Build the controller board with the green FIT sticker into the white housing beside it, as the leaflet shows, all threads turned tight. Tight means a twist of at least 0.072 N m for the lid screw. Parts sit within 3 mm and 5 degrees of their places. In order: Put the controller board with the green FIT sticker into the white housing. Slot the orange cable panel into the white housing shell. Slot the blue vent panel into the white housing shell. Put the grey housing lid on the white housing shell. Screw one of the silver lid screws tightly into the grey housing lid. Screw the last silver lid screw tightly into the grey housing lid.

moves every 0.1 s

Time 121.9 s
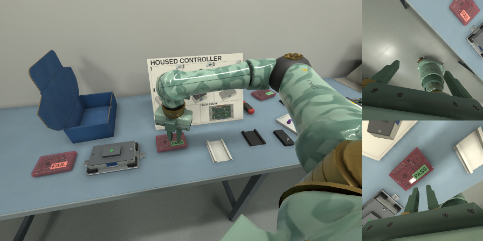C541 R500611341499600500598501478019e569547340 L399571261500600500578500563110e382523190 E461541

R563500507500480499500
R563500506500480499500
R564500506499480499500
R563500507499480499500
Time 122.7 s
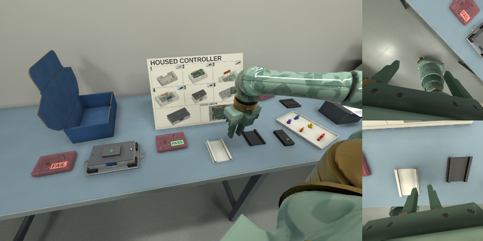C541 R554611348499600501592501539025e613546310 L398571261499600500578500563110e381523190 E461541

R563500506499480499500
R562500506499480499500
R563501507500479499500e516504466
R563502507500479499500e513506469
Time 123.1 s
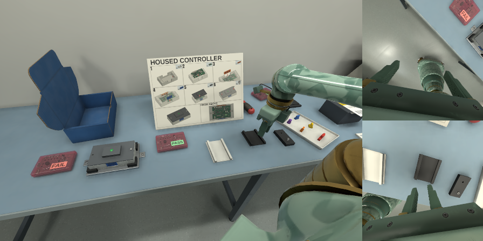C541 R582611351499600500576500565025e623546293 L399570260499600500578500563110e382523190 E461541

R562503506500480500500e509506475
R561505506500480500500e506507481
R552511505500483499500e503511488
R541516504500487499500
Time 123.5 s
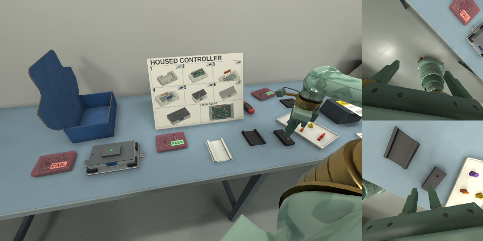C541 R606614353499600500555501583025e626550284 L399570260499600500578500563110e382523190 E461541

R524517503500492499500
R509515501
R501508501501499499500
hold
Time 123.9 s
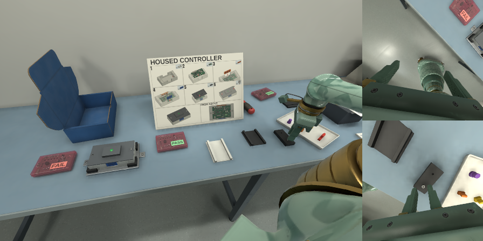C541 R610620354500600500551500586025e626552284 L399570260499600500578500563110e382523190 E461541

R500500500
hold
R500500500500500500495
R500503501
R500508502
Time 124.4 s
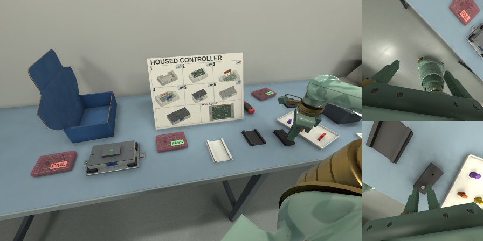C541 R611621354500600500551500586020e626552284 L399570260499600500578500563110e382523190 E461541

R499510502
R500509501
R500505500
hold
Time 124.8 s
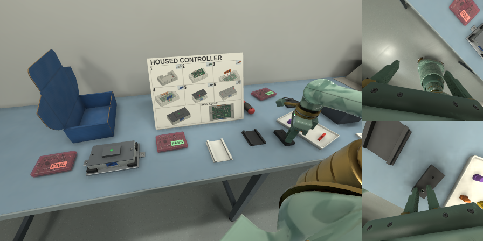C541 R610624355500600500551500586020e626552286 L399570260499600500578500563110e382523190 E461541

hold
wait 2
R500499500500500500495
hold
hold
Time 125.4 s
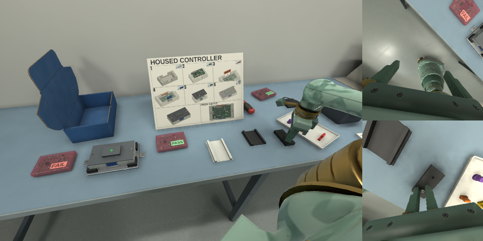C541 R610624355500600500551500586015e626552286 L399570260499600500578500563110e382523190 E461541

R501500499500500500495
hold
R500500500500500500497
hold
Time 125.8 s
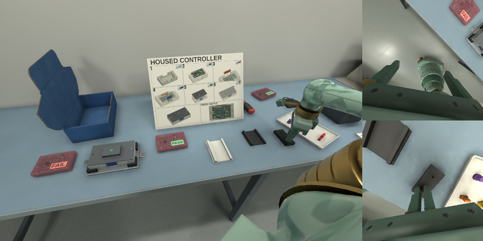C541 R610624355500600500551500586008e626552286 L399570260499600500578500563110e382523190 E461541

hold
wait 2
R500492499e501501497
R498484499500499500500e501500496
R489477498500494500500e501497497
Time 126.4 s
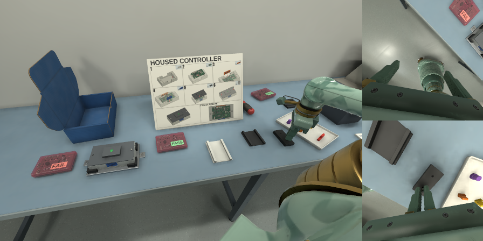C541 R610621355500600500550500586008e626553285 L398571261499600501578500563110e381523190 E461541

R477473498500487500500
R460475496500477500500
R447482493499469500500e496495514
R440488493499465500500e494499519
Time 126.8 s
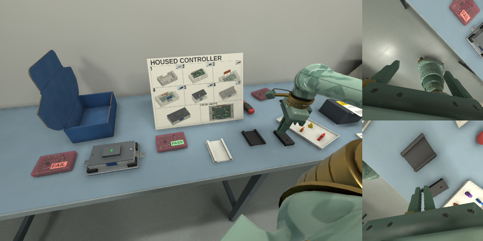C541 R594611353500600500520500598008e625550287 L399571261499600500578500563110e381523190 E461541

R437492493500463501500e491500524
R437496492500462501500e488498529
R436498492499462500500e483496537
R436499492499463500500e478495540
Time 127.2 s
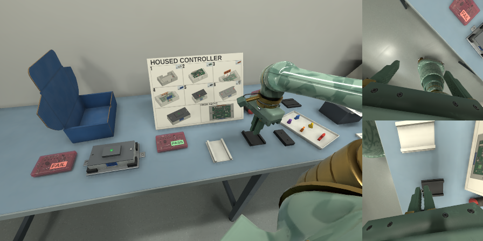C541 R566608349501600500463500593008e620549300 L399570261499600500578500563110e382523190 E461541

R436500492500463501500
R436500492500463501500
R436500492499463501500
R436500492499463501500
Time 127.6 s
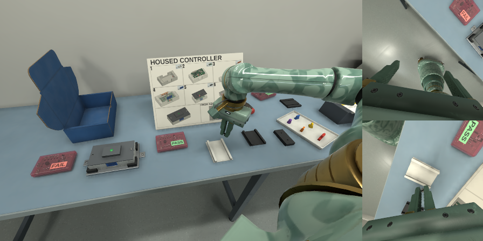C541 R538608345500600500419500559008e605546320 L399570260499600500578500563110e382523190 E461541

R436500492500463501500e451491539
R436499492500463500500
R436499492500463500500
R436500492500463501500
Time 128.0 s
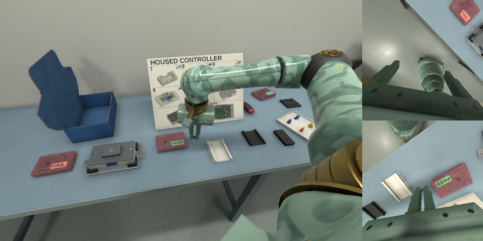C541 R510608342501600500400501506008e581543336 L399570261499600500578500563110e382523190 E461541

R436500493500463501500
R436500492500463501500
R435500492500462501500
R435499493500462501500
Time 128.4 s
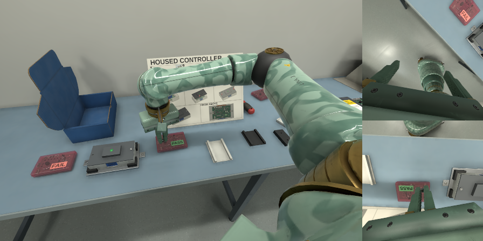C541 R482608338501600500413501450008e554545342 L399570261499600500578500563110e382523190 E461541

R436499492500463501500
R437500492500463501500e439507491
R437500493500463501500
R435499493501463501500
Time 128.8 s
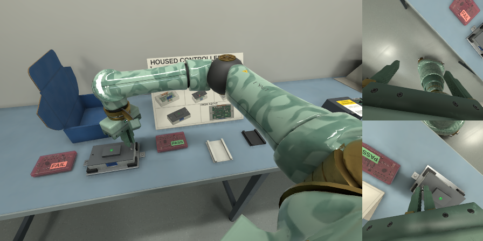C541 R454608334501600499454500411008e527548338 L399570260499600500578500563110e382523190 E461541

R437501492501464501500
R445505493501468501500
R456509495501474501500
R474513498500484501500
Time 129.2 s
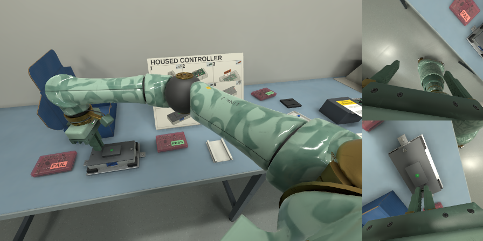C541 R430610331501600500501500400008e503553325 L399570260499600500578500563110e382523190 E461541

R490515500
R499510501501499501500
hold
hold
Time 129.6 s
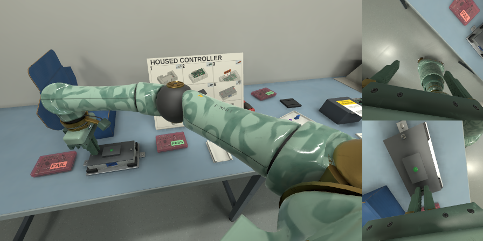C541 R428614331500600500507500400008e500556322 L399570260499600500578500563110e382523190 E461541

hold
R497499499
R493498498
R492498497
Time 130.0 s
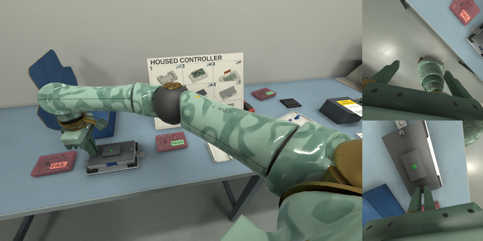C541 R426614330500600500506500400008e498556321 L399570260499600500578500563110e382523190 E461541

R493499497
R496501499
R499502500
R500502500
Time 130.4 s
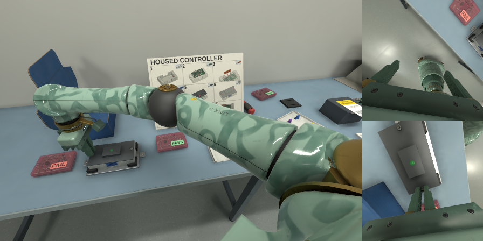C541 R424615330500600500506500400008e496556319 L399570260499600500578500563110e382523190 E461541

hold
hold
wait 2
R501499499500500499500
R502501499
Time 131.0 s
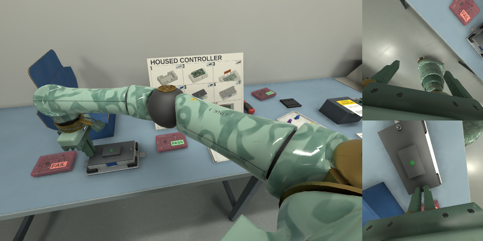C541 R424615330501600500506500400008e496556318 L399570260499600500578500563110e382523190 E461541

R501503500
R501504500
R500504499
hold
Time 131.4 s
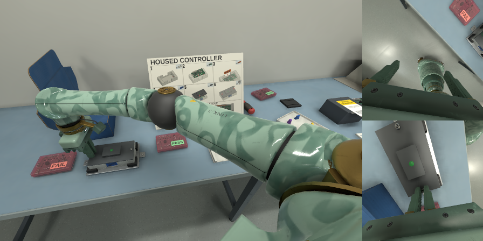C541 R424617330501600500506500400008e496557318 L399570260499600500578500563110e382523190 E461541

hold
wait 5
R500500499500524501500
R499501499501548501500e500494500
R499501499501555501500
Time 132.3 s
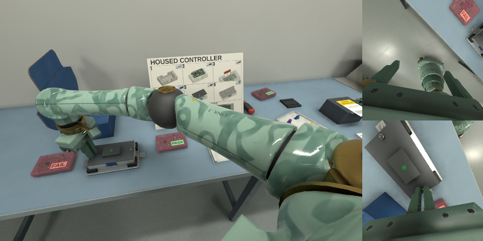C541 R424617330500600500471500404008e495556318 L399570260499600500578500563110e382523190 E461541

R500501499501556501500
R500501499500556500500
R499500499500556501500e497493499
R499500499501556501500
